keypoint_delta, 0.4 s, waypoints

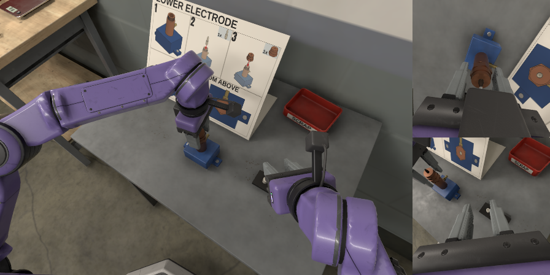R 113 454 193, -11 72 68, 99 0 16, 32. L -54 530 323, 0 100 1, 41 -1 91, 46. Base. Camera 636, -6 86 51, 100 7 0

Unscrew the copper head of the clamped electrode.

R500500500 L500500500488501462512500540 B500500500
